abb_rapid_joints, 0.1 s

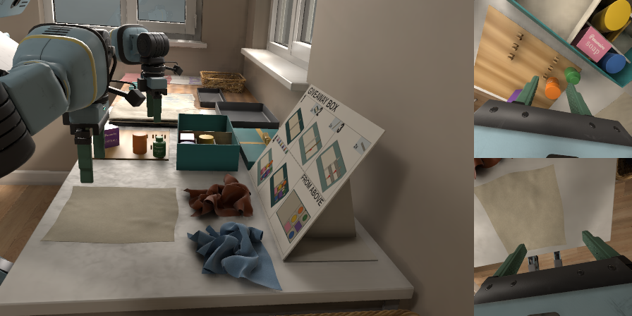R joints 139 43 -82 125 108 -98 84, 402 -158 150, 0 0 -100, 0 -100 0, 110. L joints 142 62 -95 111 100 -96 70, 488 318 116, 1 0 -100, 35 -94 0, 55. Torso joints 263. Base. Camera 552 -887 444, 15 92 -35, 99 -14 7
T_ROB_R: MoveAbsJ [139.1,42.9,-81.6,125.2,108.2,-98.2,84.4], vmax, fine, tool0;
T_ROB_R: g_MoveTo 110.0;
T_ROB_L: MoveAbsJ [141.9,61.8,-94.9,111.0,100.0,-95.5,69.9], vmax, fine, tool0;
T_ROB_L: g_MoveTo 54.8;
Set_torso [263.0];
Set_base [0.0,0.0,0.0];

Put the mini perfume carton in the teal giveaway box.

T_ROB_R: MoveAbsJ [139.0,42.9,-81.8,125.2,108.0,-98.2,84.4], vmax, fine, tool0;
T_ROB_L: MoveAbsJ [144.1,67.9,-95.9,119.5,101.6,-96.2,79.1], vmax, fine, tool0;
Set_torso [263.9];
Set_base [0.1,0.1,0.0];
